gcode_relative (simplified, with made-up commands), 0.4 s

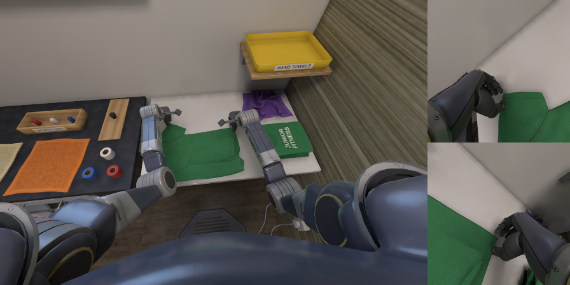R 580 -162 847, 0 -1 -100, 100 7 0, 29, tips 15 25 124, 21 69 126, 4 69 125, -13 70 121, -28 72 110. L 650 186 848, 0 0 -100, -100 0 0, 19, tips 15 -30 123, 21 -62 124, 4 -66 124, -13 -69 122, -28 -71 109. Base. Head -6 60. Camera 101 -7 1536, 49 -5 -87, -11 -99 0

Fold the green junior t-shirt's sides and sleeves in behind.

T1 G91 G1 X0.1 Y-0.5 Z-6.1 A0.0 B0.1 C-0.5 S29.2
T2 G91 G1 X2.6 Y-0.5 Z-7.6 A0.0 B0.0 C0.0 S27.4
T2 M100 (thumb) -1.0 8.7 2.7
T2 M100 (index) 0.0 -6.4 1.1
T2 M100 (middle) 0.0 -2.2 0.8
